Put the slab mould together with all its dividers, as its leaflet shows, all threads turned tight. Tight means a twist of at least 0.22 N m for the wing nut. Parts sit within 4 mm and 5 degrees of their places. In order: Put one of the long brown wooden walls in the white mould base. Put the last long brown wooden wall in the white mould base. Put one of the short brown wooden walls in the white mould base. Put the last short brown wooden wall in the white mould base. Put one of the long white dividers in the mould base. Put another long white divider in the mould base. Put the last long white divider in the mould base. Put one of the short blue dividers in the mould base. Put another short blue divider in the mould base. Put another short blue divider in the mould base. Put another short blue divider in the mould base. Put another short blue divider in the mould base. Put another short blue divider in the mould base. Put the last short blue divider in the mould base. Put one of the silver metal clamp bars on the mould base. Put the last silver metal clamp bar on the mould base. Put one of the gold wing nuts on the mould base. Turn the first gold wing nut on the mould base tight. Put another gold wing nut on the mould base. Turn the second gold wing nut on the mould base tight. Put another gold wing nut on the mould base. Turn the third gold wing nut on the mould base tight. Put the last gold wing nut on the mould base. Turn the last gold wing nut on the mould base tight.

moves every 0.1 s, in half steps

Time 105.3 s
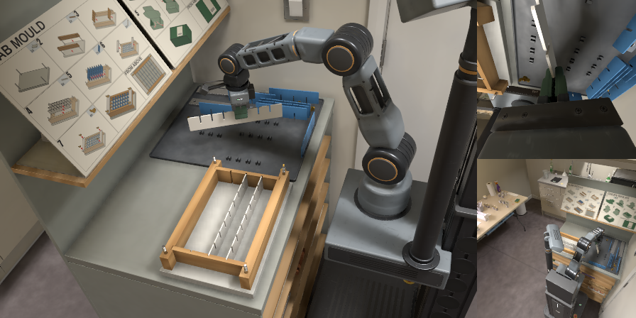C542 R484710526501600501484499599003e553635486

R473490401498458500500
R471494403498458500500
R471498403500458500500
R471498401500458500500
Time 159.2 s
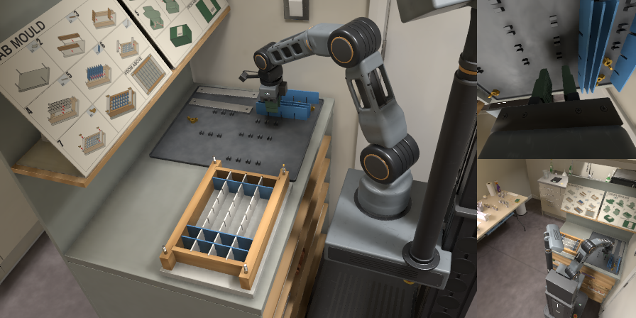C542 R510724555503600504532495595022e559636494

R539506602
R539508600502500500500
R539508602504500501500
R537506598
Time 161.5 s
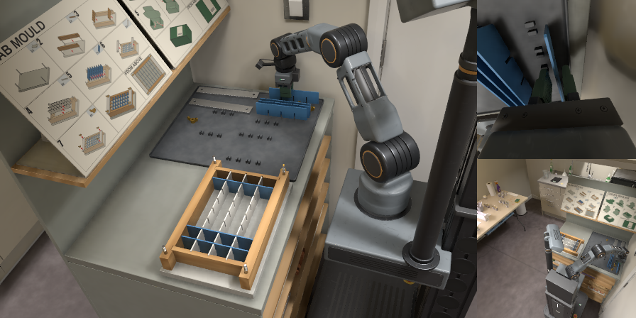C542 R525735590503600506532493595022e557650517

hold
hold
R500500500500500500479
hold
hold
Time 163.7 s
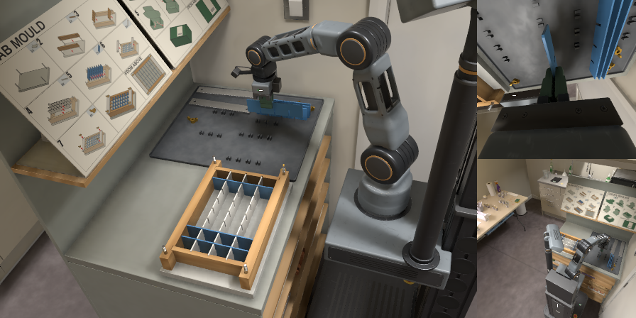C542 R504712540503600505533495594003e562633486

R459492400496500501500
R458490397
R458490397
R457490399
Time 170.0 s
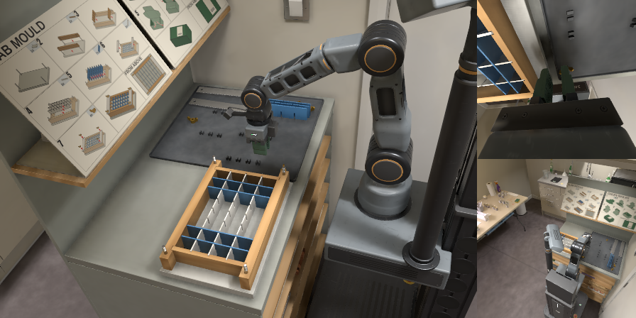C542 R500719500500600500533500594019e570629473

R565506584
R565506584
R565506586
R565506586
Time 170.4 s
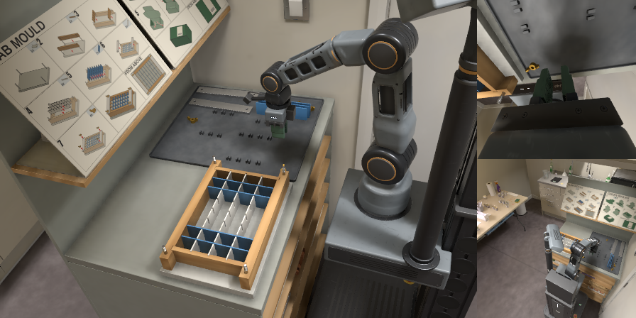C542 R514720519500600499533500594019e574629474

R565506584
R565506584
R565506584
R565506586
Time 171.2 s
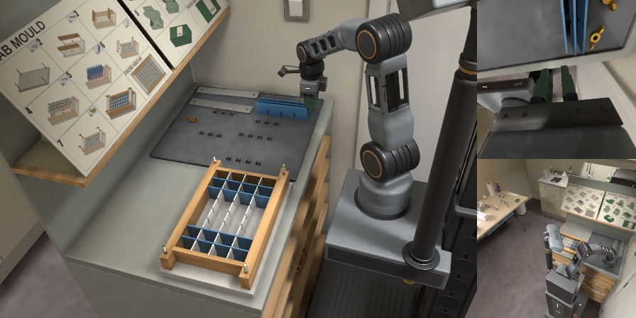C542 R543723555500600499533501594019e573631487

R531532541
R513522520
R505508507
hold
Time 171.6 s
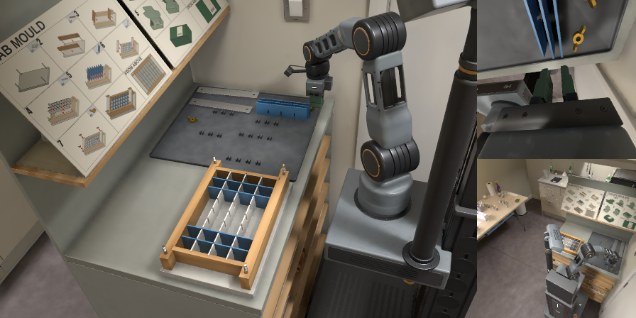C542 R547727560501600499533501594019e572632492

hold
hold
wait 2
R498504500
R498510500
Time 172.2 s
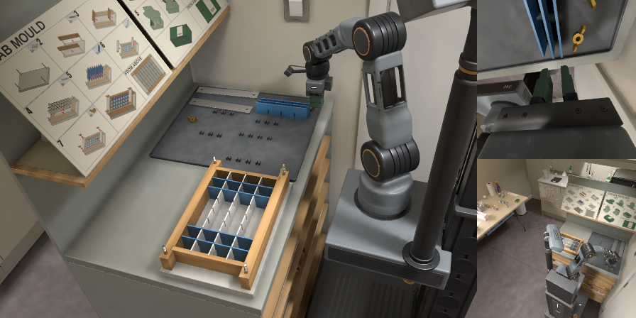C542 R547727560501600500533500594019e572632492

R500526500
R500538500
R500534500
R500520500
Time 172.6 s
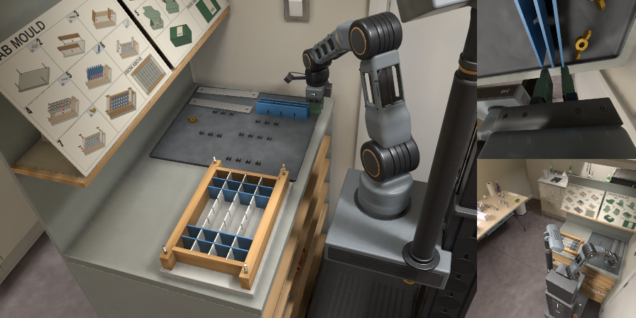C542 R547734560501600499533500594019e571634496

R500508500
R498502500
R490500503
R479500507
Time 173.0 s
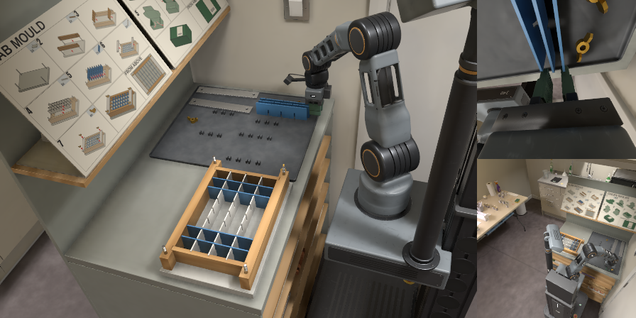C542 R546735560501600499533500594019e570634496

R474500511
R477500509
R481500505
R487500504
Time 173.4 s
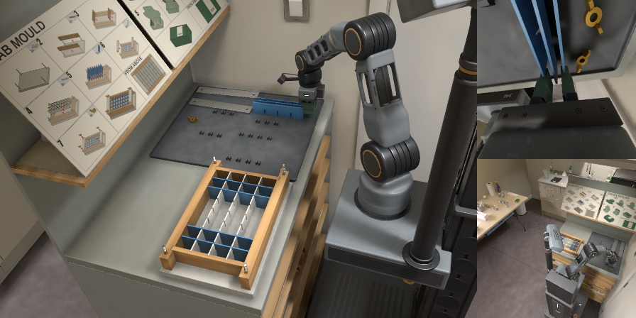C542 R541735562501600499533500594019e568635498

R494500503
hold
R504500499
R508500497
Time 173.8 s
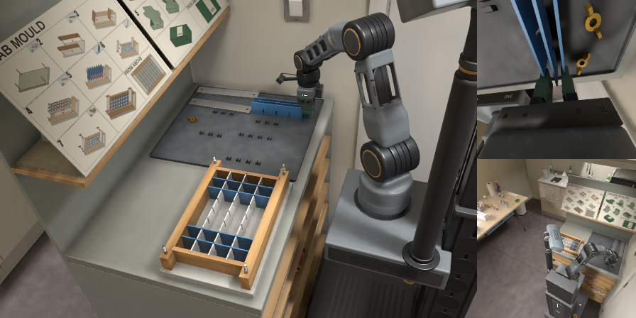C542 R540735562501600499533500594019e568635499

R506500499
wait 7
R500500500500500500482
hold
hold
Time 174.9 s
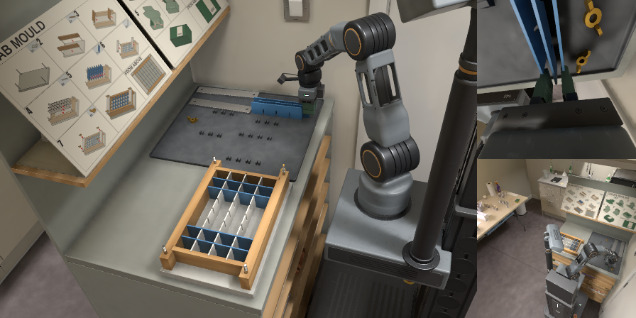C542 R541735562501600499533500594019e568635498

hold
hold
hold
hold
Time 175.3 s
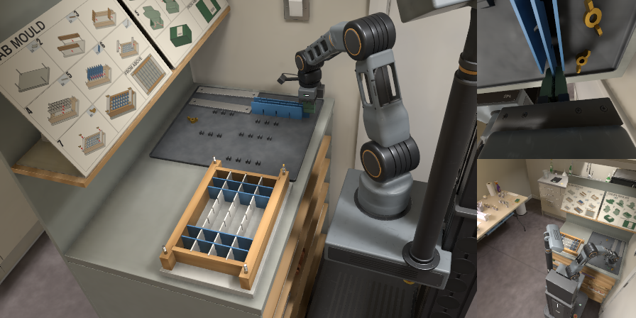C542 R541735562501600499533500594003e568635498

hold
hold
hold
hold
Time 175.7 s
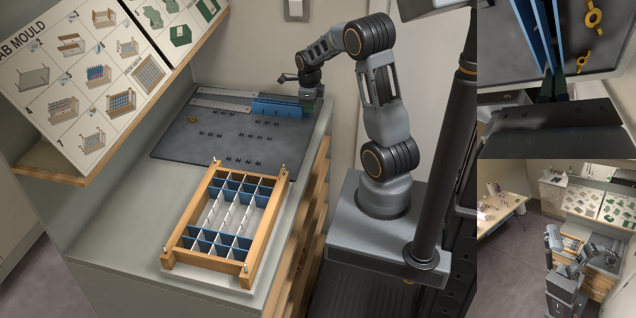C542 R541735562501600499533500594003e568635498

R500476500
R500448498
R499426492
R494416483
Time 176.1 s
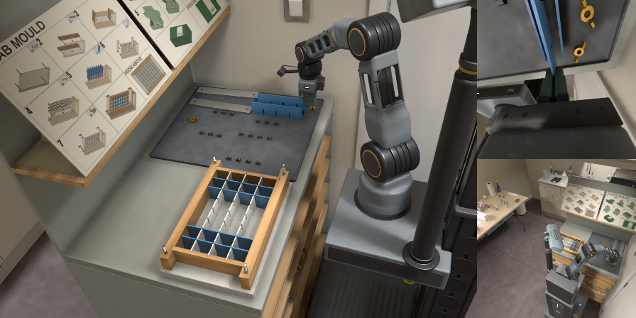C542 R541725561501600500533500594003e570633493

R489428460
R482450437
R480488425
R481524431
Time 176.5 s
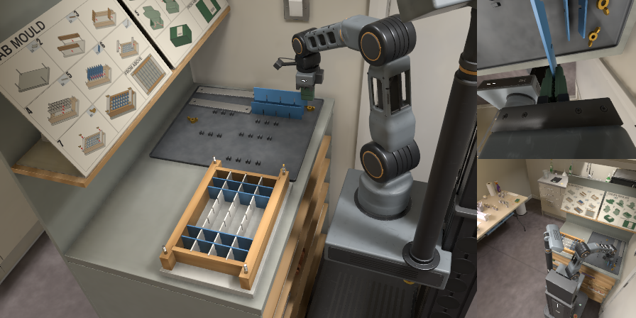C542 R538715549501600500533500594003e574629481

R488558458
R496578483
R500574498
R500554500
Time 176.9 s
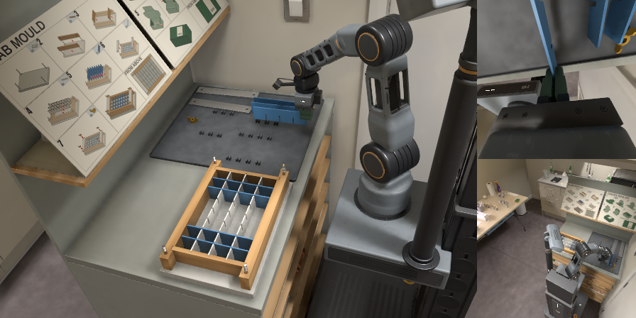C542 R536729543501600499533500594003e572630483

R500528500
hold
hold
hold
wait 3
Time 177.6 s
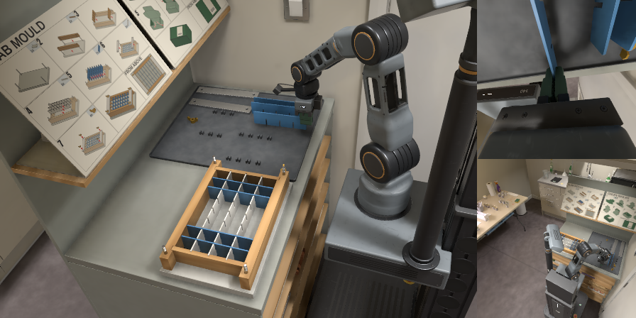C542 R536733543501600500533500594003e571631485

R500506500
R500510500
R500512500
R500510500
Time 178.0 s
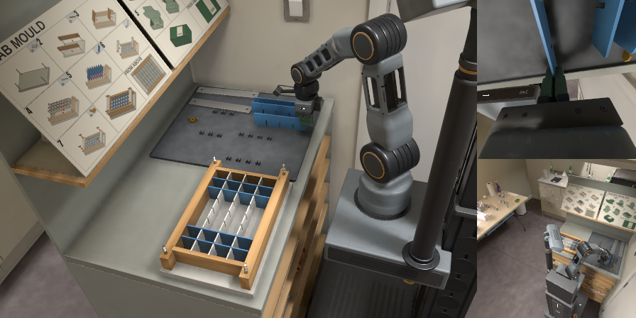C542 R536734543501600499533500594003e570631486

R500506500
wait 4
R500500500500500500511
hold
hold
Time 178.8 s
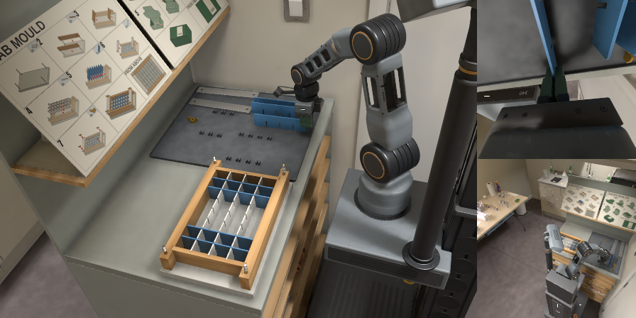C542 R536735543501600500533500594003e570631487

hold
hold
hold
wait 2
R500478500
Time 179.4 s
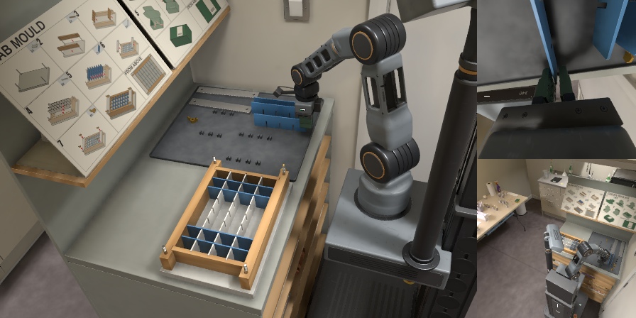C542 R536735543501600499533500594014e570631487

R498454500
R487438504
R472438510500500500507
R451474518
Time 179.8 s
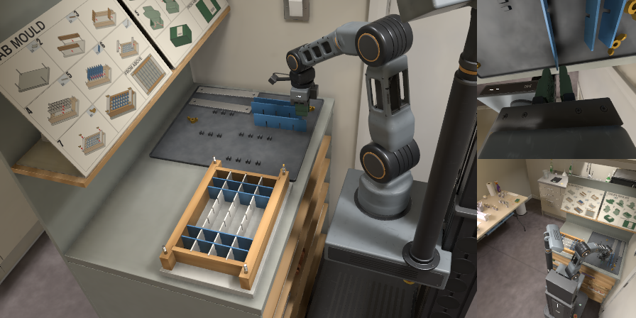C542 R533723545501600500533500594014e572630482

R436512524
R438526524
R455518516
R479508507
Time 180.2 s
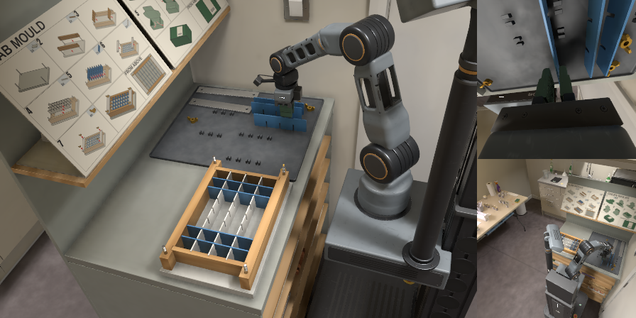C542 R521726549501600500533500594014e565633490

hold
hold
R500500500
hold
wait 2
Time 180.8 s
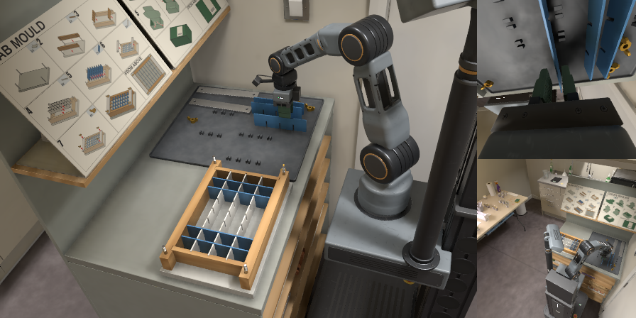C542 R520727549501600500533500594021e564633490

R500526500
R500548500
R500544500
R500524500
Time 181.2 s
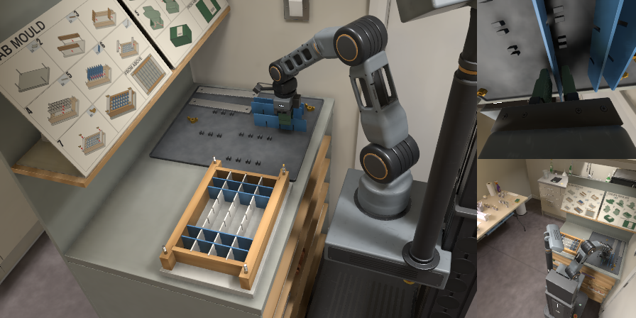C542 R520734549501600500533500594021e562635493

R500512500
R500504500
hold
R500498500500500500480
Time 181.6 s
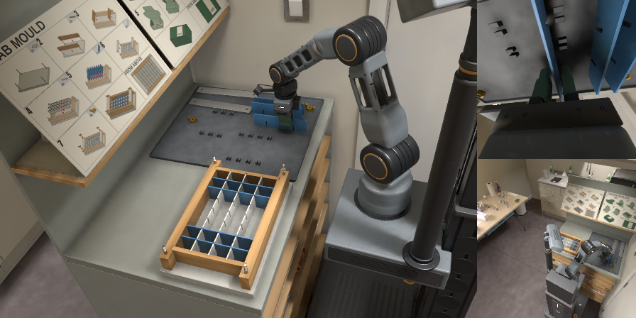C542 R520735549501600500533500594021e562635494

hold
hold
hold
hold
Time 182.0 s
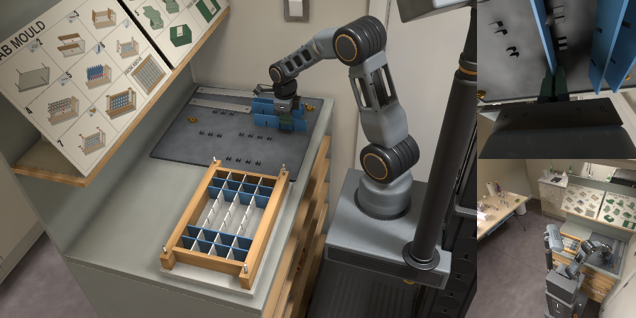C542 R520735549501600500533500594003e562635494

hold
hold
hold
R499470496
R496438487
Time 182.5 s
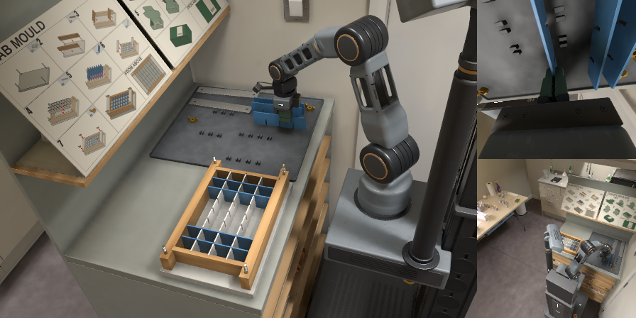C542 R520731549501600500533500594003e563634493

R488422468
R480420451
R471430431
R467444417
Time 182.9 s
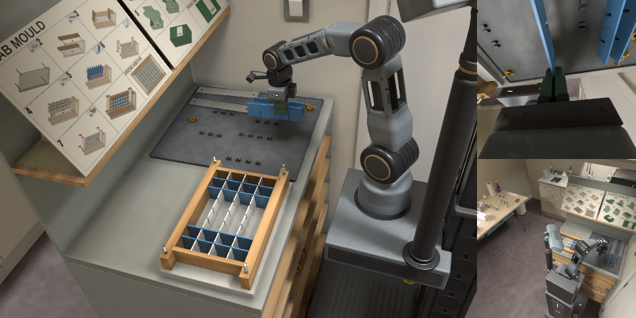C542 R515714536501600501534499594003e569630482

R464460408
R461472404
R459482402
R459490400
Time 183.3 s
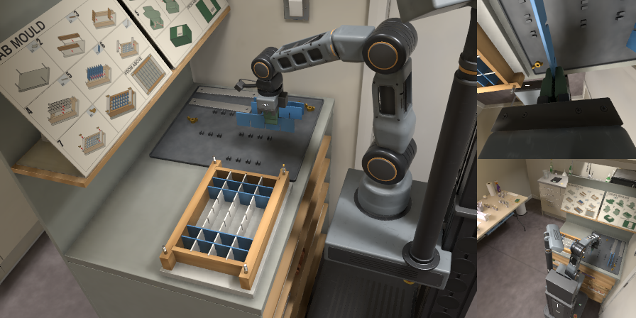C542 R506709515501600501534499594003e574629473

R459494402
R459496400
R461498400
R461496400
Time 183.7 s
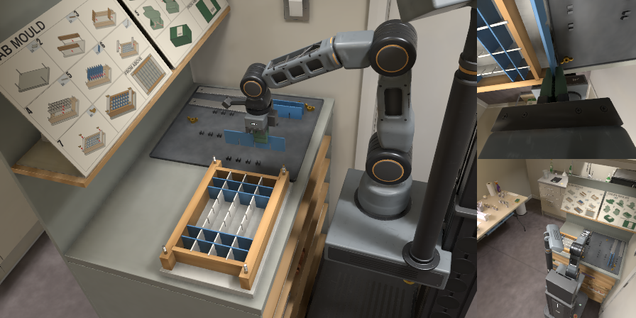C542 R499708496501600501534499594003e575629470

R459496402
R459498402
R457498399
R459500402
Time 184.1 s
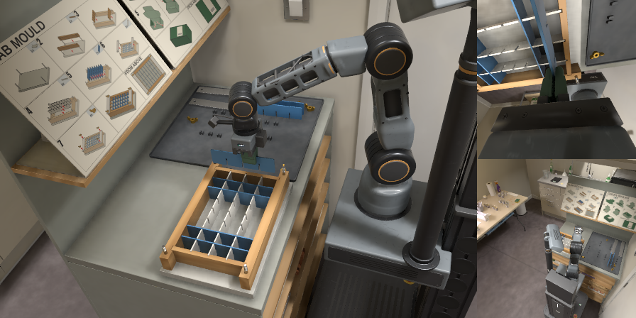C542 R489706471501600501534499594003e570629469

R459514402
R462530408
R472544436
R484550468
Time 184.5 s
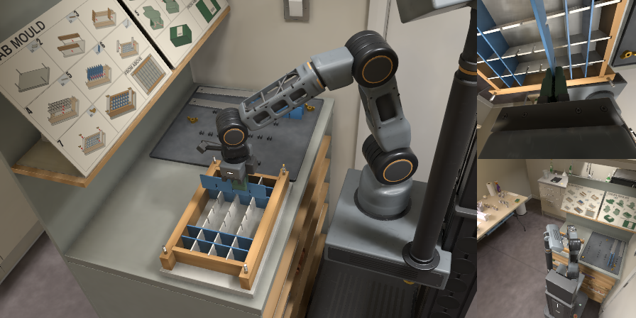C542 R482713455501600501533499594003e561631466

R494534487
hold
hold
hold
R500502500
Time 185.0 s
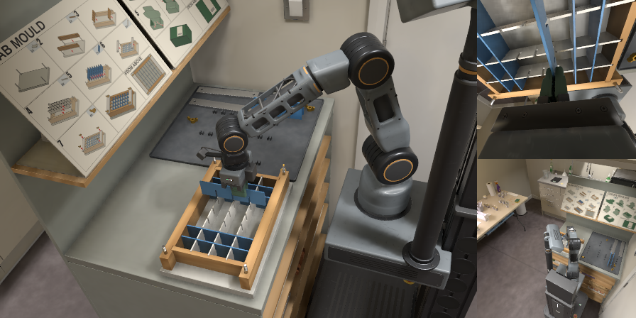C542 R482716454501600501533499594003e559632465

hold
hold
hold
R500502502
R500506502
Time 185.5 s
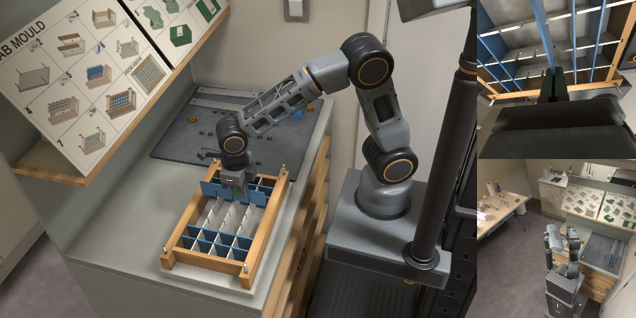C542 R482717454501600501533499594003e559632465

R500526502
R500546500
R500554500
R500552500
